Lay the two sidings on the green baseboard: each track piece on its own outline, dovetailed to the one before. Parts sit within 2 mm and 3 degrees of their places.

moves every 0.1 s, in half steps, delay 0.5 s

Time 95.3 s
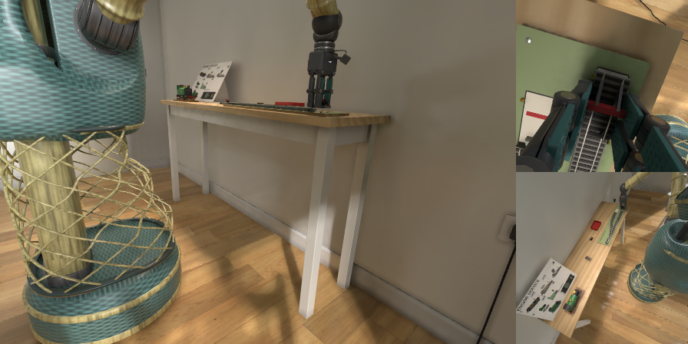C517 R554500460500600500421500438031e490374384

R501508502
R499504503500498500500
hold
R498500501
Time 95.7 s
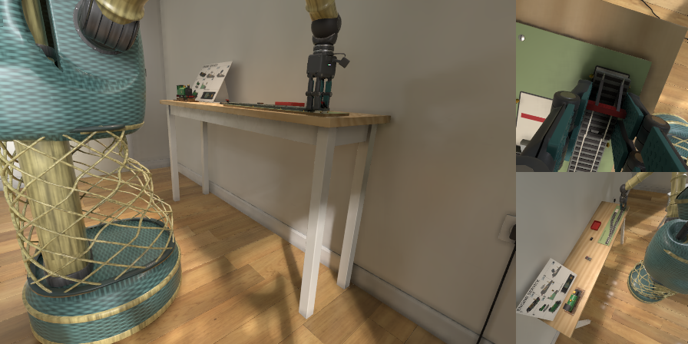C517 R553502460500600500421501438031e491376383

hold
hold
R498500501500500500513
hold
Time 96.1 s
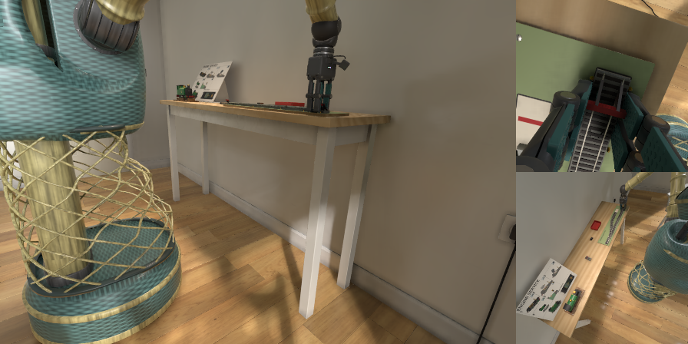C517 R554504460500600500422500438031e491376384

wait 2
R500494500
R500484500
R499474503
R497464505e487490493
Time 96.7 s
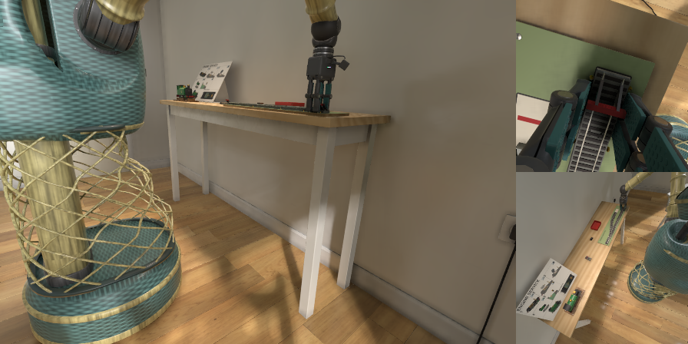C517 R553504460500600500422500438043e491376384

R490464516500496500500e489490497
R482470531500492500500e493486511
R471480553500486500500e501484525
R456490574500482500500e511484541
